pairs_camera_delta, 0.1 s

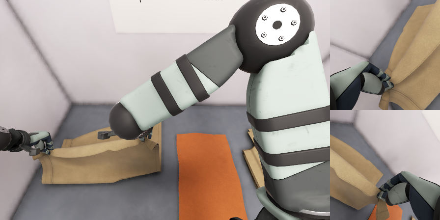R -74 89 534, 0 74 67, 2 -67 74, 0, tips 12 32 104, 18 42 106, 4 43 105, -10 39 103. L -437 152 607, -1 78 63, -2 63 -78, 0, tips 14 -32 104, 18 -43 106, 4 -41 104, -11 -38 102. Base. Head -17 49. Camera 1523, 0 -66 -75

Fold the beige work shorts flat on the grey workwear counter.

R: position x=+2 y=-9 z=+19 rotation rx=-0.5 ry=+0.1 rz=+0.0 thumb thumb_x=+7 thumb_y=+40 thumb_z=-26 index index_x=-3 index_y=-26 index_z=-15 middle middle_x=+1 middle_y=-13 middle_z=-7 ring ring_x=+0 ring_y=+0 ring_z=+0 | L: position x=+1 y=-3 z=+10 thumb thumb_x=+5 thumb_y=-40 thumb_z=-26 index index_x=-4 index_y=+26 index_z=-15 middle middle_x=+1 middle_y=+10 middle_z=-7 ring ring_x=+0 ring_y=-1 ring_z=+0 | base forward=+0 left=+0 turn_left=+0.0 | head pan=-0.1 tilt=+0.0
